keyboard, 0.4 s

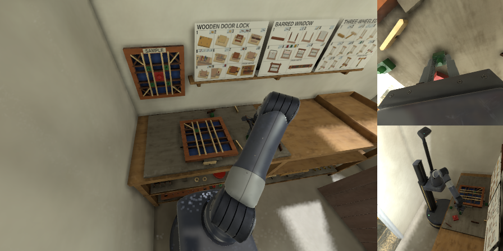R 433 713 546, -1 100 0, 10 0 99, 29. Base. Head -8 48. Camera 769, 0 74 67, 100 0 0

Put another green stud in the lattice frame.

> x29
